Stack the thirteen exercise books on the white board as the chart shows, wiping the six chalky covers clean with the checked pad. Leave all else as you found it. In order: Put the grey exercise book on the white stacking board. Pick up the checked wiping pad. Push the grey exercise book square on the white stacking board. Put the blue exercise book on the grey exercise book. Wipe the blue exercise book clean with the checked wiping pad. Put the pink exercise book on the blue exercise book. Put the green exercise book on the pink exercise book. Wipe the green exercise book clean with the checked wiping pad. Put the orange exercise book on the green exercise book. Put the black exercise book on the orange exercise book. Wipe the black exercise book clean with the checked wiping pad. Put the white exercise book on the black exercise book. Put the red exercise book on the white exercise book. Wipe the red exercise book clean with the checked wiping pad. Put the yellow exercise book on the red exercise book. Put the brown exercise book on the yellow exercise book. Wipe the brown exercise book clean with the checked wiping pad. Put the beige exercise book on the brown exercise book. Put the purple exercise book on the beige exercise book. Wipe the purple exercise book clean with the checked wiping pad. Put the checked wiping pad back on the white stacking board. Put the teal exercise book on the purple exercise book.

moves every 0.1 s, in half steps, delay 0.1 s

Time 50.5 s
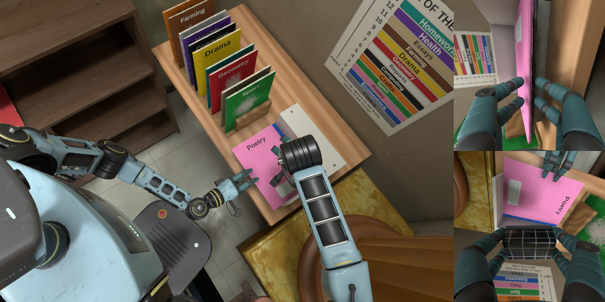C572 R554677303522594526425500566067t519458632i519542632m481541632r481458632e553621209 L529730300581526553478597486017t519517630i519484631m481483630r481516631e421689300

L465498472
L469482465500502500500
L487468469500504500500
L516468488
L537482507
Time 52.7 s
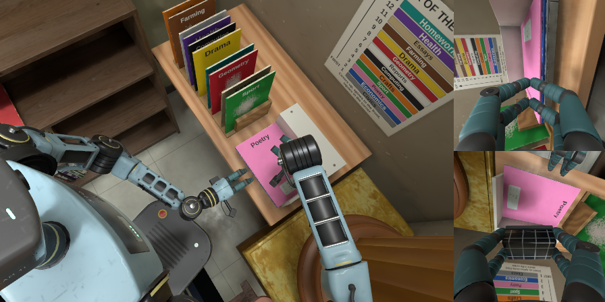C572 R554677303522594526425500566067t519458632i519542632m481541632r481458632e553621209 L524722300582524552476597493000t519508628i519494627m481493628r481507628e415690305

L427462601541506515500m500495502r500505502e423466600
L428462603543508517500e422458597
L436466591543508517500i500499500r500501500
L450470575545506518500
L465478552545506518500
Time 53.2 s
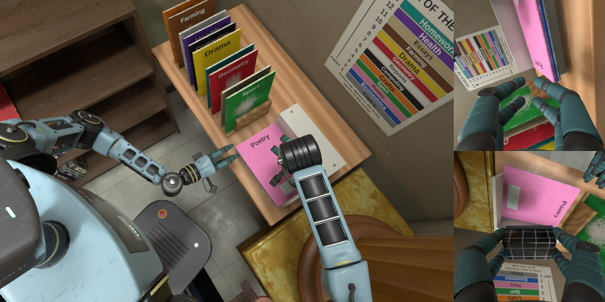C572 R554677303522594526425500566067t519458632i519542632m481541632r481458632e553621209 L509713321582518554465591523012t519514631i519486631m481486631r481514631e398683325

L477484533545506518500
L485490521544506520500
L490492514544506520500
L490492512544504520500e497480522
L491492510544504520500e500480521
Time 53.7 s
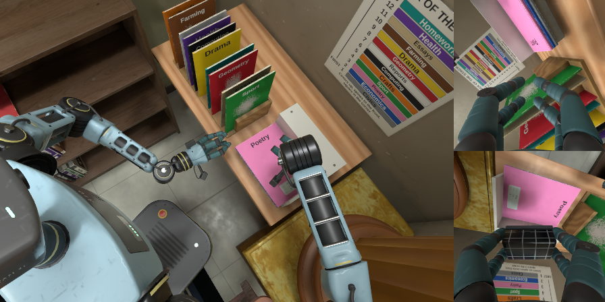C572 R554677303522594526425500566067t519458632i519542632m481541632r481458632e553621209 L504710328583512555455574551012t519514631i519486631m481486631r481515631e395679330

L493492510544504520500e500480521
L491494508544504520500
L493492510546504520500
L491494508544504520500
L491492510544502520500
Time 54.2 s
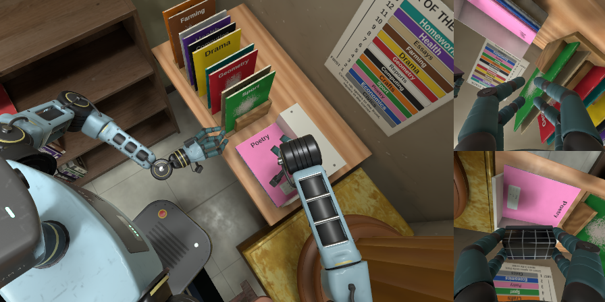C572 R554677303522594526425500566067t519458632i519542632m481541632r481458632e553621209 L503709331583507555449551570012t519514631i519486631m481486631r481515631e395677332

L491492510544502520500
L493492510544500520500
L491494514542500519500
L493496523536500518500
L494496532529500513500e495476522
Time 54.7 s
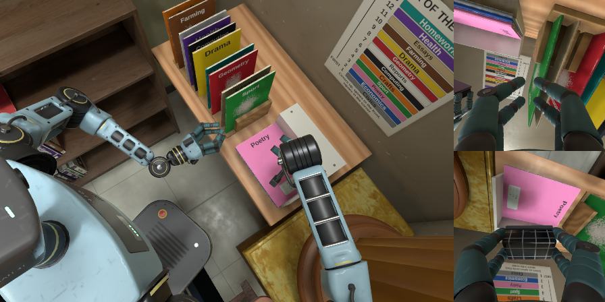C572 R554677303522594526425500566067t519458632i519542632m481541632r481458632e553621209 L501707333583502556445520581012t519514631i519486631m481486631r481515631e394675334

L497498530520500510500
L499500525513500506500
L500500515507500504500
hold
L500500500
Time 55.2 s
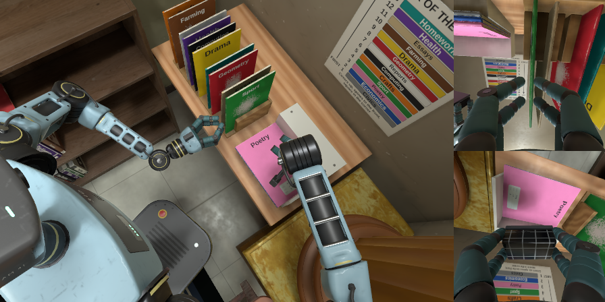C572 R554677303522594526425500566067t519458632i519542632m481541632r481458632e553621209 L500706339583499556444504583012t519514631i519486631m481486631r481515631e394672337

hold
hold
L518500510500492500500
L535500521500486500500
L544500526500486500500
L540502525t500495500i500505500m500505500r500495500
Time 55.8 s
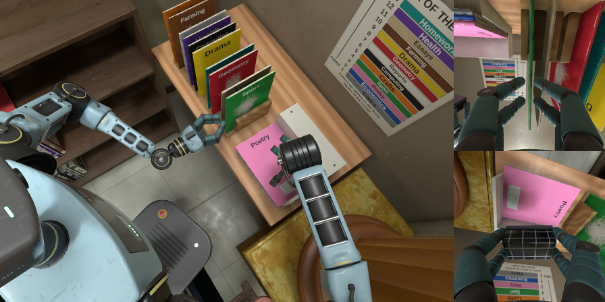C572 R554677303522594526425500566067t519458632i519542632m481541632r481458632e553621209 L503706342581499559441503581012t519514631i519486631m481486631r481515631e398673336

L528500517
L518500510t500495500i500505500m500506500r500495500
L510500503t500495500i500505500m500506500r500495500
Lt500500499i500501500m500501500r500495500
Lt500495498i500507497m500508497r500493497
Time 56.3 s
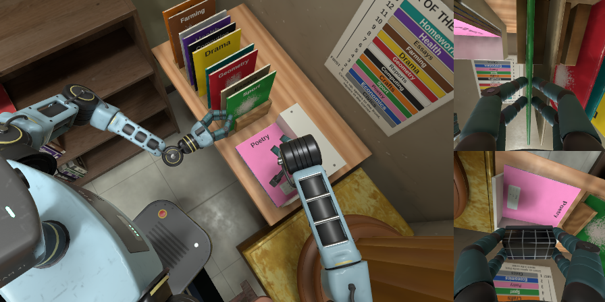C572 R554677303522594526425500566067t519458632i519542632m481541632r481458632e553621209 L508706346579499561439503579003t519510632i519490631m481490632r481510632e401673335

L503500499t500486493i500520489m500521488r500481489
Lt500479488i500530480m500531479r500470480
Lt500478487i500531479m500533477r500468478
L491496489502500501500m500532478
L477494478r500469479
